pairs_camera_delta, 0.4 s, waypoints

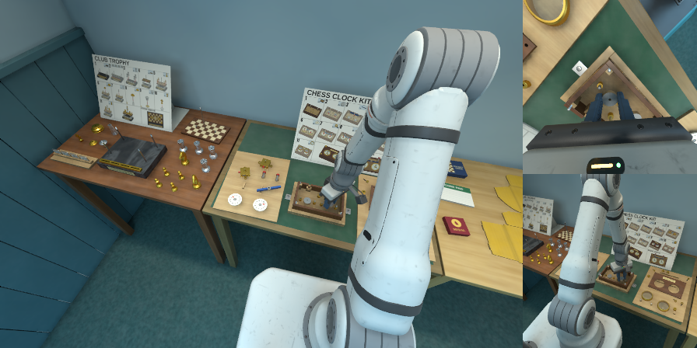R 253 107 829, -1 62 79, -81 45 -37, 26. Base. Camera 764, 0 -61 -79

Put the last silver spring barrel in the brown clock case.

position x=+0 y=+2 z=+2 rotation rx=+0.1 ry=+0.0 rz=+0.0 grip=-5 | base forward=+0 left=+0 turn_left=+0.0
